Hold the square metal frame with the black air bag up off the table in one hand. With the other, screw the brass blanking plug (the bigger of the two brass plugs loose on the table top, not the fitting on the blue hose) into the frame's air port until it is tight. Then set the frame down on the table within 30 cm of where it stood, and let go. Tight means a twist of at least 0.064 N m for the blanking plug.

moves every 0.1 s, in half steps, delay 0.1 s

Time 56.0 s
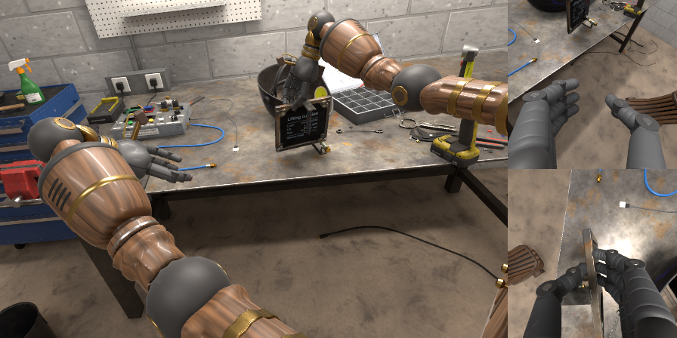C535 R519598479463593492475498597007t500486644i523509646m500511646r477508646e579566409 L448590386559566546566494425039t500529645i523472647m500472646r477472647e472579302

hold
R504494496
R504496496498502498500
R506500494494504496500
R511502493492504495500 L500498496
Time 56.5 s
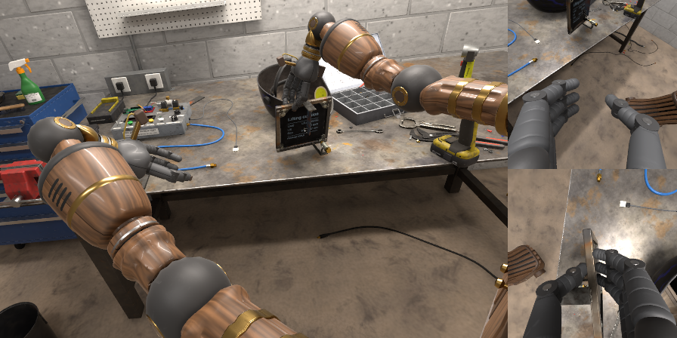C535 R520599479464593491476500597007t500486644i523509646m500511646r477507646e579565409 L448590386559566546566494425039t500529645i523472647m500472646r477472647e472579302

R513504491492504493500
R513508491492504493500 L500498496
R507510492492504495500 L500498496
R504512494
R504508496498502498500
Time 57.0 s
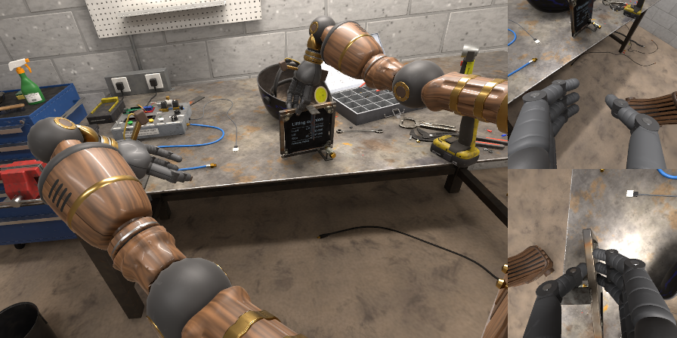C535 R522603477466593486480507598007t500486644i523509646m500511646r477507646e579564409 L448590385559566547566494425039t500529645i523472647m500472646r477472647e472579302

R504506496
R504500496
hold
R504498500 L502498500
hold
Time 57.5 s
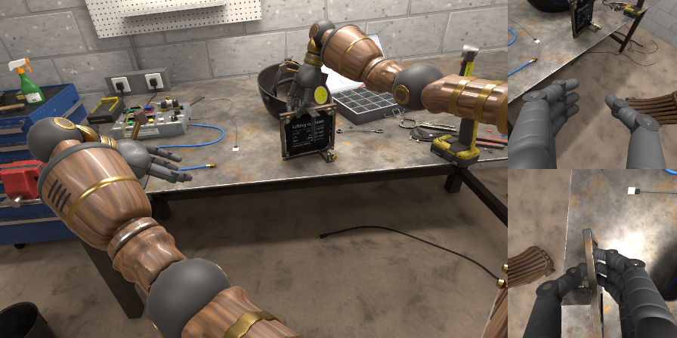C535 R523604477466593486480508598007t500486644i523509646m500511646r477507646e579565409 L448590385559566547566494425039t500529645i523472647m500472646r477472647e472579302

R502496498500500498500
R502500498500500500500t500511496i500495499m500493498r500493497
Rt500501500i500499500m500499500r500499500 L500498498
Rt500499500i500501500m500501500r500502500
Rt500498500i500503500m500503500r500503500 L500500498
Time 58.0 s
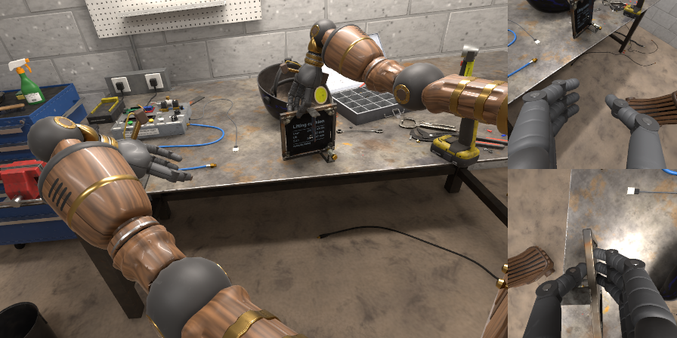C535 R523604477466593486480508598010t500484645i523510646m500511646r477508647e579565409 L448590385559566547566494425039t500529645i523472647m500472646r477472647e472579302

Rt500497500i500504500m500504500r500504500
R500500498t500492500i500510500m500509500r500512500 L500498498
R502500500t500485500i500517500m500516500r500515500 L500500502
R502500502t500489500i500514500m500513500r500516500 L500500504
hold
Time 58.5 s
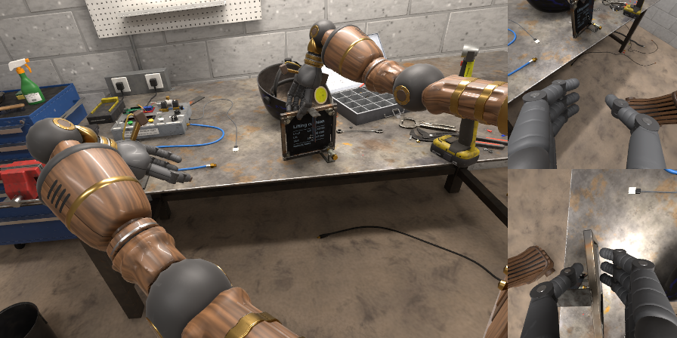C535 R523604477466593486480508598035t500473645i523525647m500526646r477523647e579566409 L448590385559566547566494425039t500529645i523472647m500472646r477472647e472579301

Rt500497500
hold
hold
R500492498
R504482500
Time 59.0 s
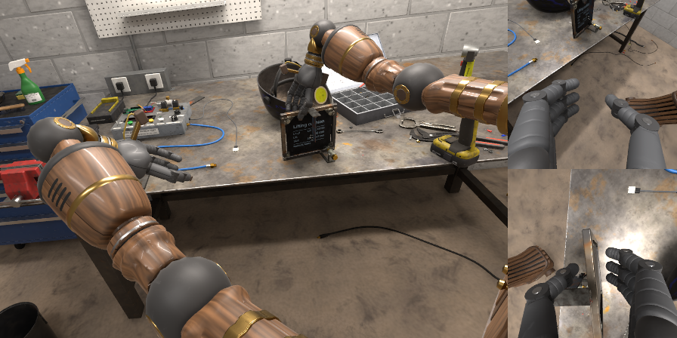C535 R523604477466593486480508598041t500470645i523529647m500529646r477529647e579565409 L448590385559566547566494425039t500529645i523472647m500472646r477472647e472579302

R510472501
R516464501
R518456501 L502498498
R520448504
R516450503
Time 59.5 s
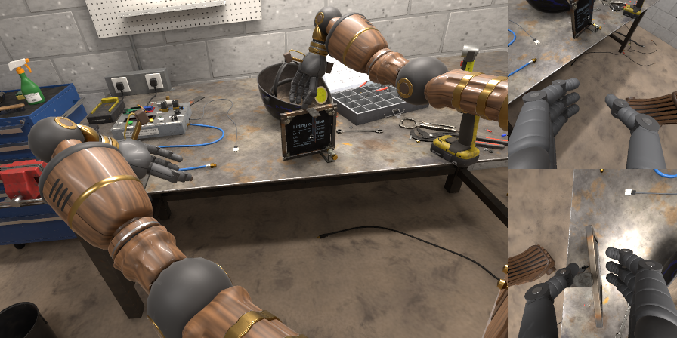C535 R527594478466593486480508598041t500470645i523529647m500529646r477529647e581561410 L448590385559566547566494425039t500529645i523472647m500472646r477472647e472579302

R512458501
R510470501
R508484501
hold
R502498500
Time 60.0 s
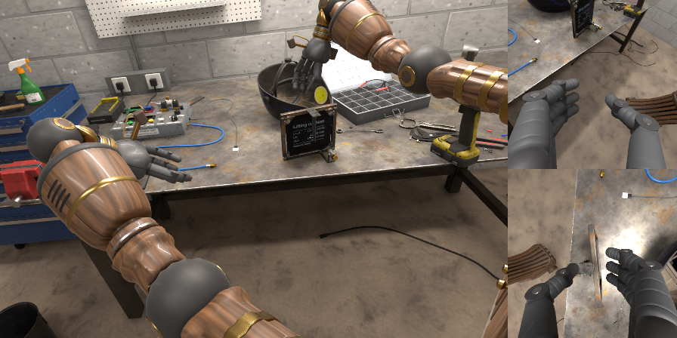C535 R529587478466593486480508598041t500470645i523529647m500529646r477529647e582557411 L448590385559566547566494425039t500529645i523472647m500472646r477472647e472579302

R502498500
R502498500
hold
hold
R500500498
hold
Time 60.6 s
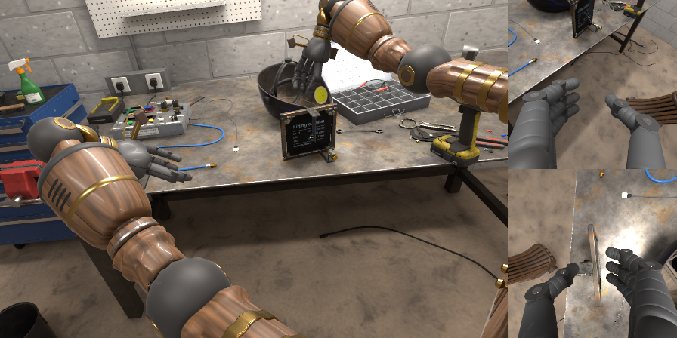C535 R529587479466593485480508598041t500470645i523529647m500529646r477529647e582557411 L448590385559566547566494425039t500529645i523472647m500472646r477472647e472579301

hold
hold
R502500504 L500500506
hold
hold
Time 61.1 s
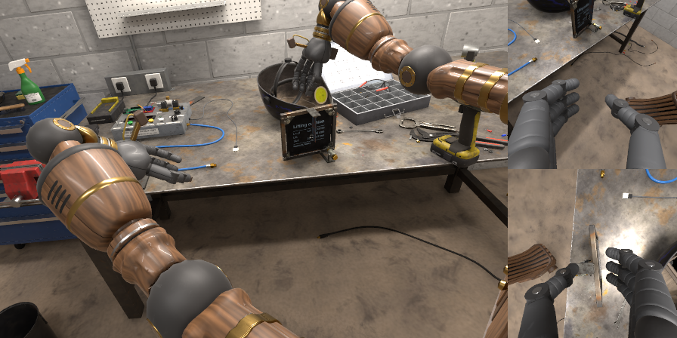C535 R529587479466593486480508598041t500470645i523529647m500529646r477529647e582557411 L448590385559566547566494425039t500529645i523472647m500472646r477472647e472578302

hold
hold
hold
hold
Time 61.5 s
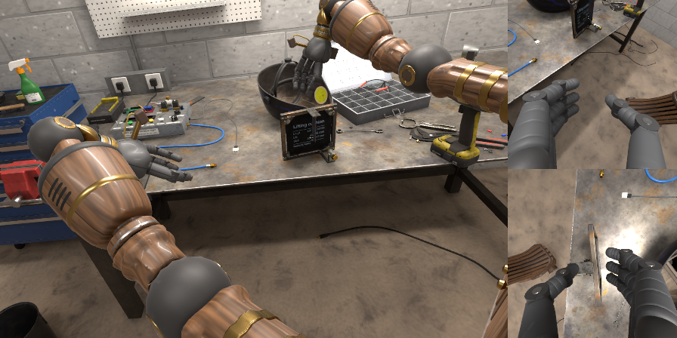C535 R530587479466593486480508598041t500470645i523529647m500529646r477529647e582557411 L448590386559566547566494425039t500529645i523472647m500472646r477472647e472579302

R500500498 L500498496
hold
hold
R496498498
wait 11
R502500500
R504498498
hold
hold
L500500504
hold
hold
hold
hold
hold
R498500498
hold
L500500498
hold
hold
R502498498 L502498498
R498498498 L498500498
hold
hold
hold
hold
hold
R502500500
hold
hold
hold
hold
hold
R502496498
R502498502
hold
hold
L500498498
hold
hold
hold
hold
hold
L500498496
hold
R498500498 L498498496
L498500498
R498500500
hold
hold
hold
R504498500
hold
R502500500
hold
hold
hold
hold
hold
R502496498 L502498498
R502500502 L500500502
L500500504
hold
hold
hold
hold
hold
hold
hold
R500498496 L500498496
hold
R500498498 L500500498
R496500500 L498500498
R496500500 L498500498
hold
hold
hold
hold
L502500502
hold
L502498500
hold
hold
hold
R502496498
L502498498
L500500502
hold
hold
hold
hold
L502498498
L500498498
hold
hold
hold
R502498498
L502498498
L500502498
R496500500 L498502498
hold
hold
hold
L502498500
R504498500 L502498502
hold
hold
hold
hold
hold
hold
R502502502
hold
hold
hold
L500498496
R500498498
hold
R498498500 L500500498
hold
R500498498 L500498498
R498500498 L498500498
L498500498
done
